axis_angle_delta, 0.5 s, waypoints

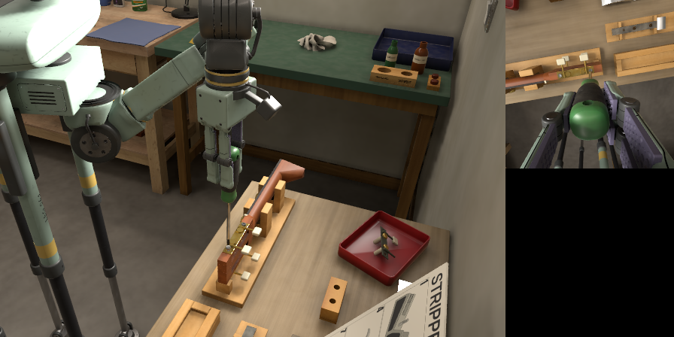R 564 -298 279, 1 -3 -100, -47 -88 2, 31. Base. Camera 626 -892 689, -3 82 -57, 100 5 3

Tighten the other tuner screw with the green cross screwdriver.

position: -0.1 0.0 -0.6; rotation: -0.01 0.03 1.00 47.8; gripper: 2.2
base: 0.0 0.0 0.0
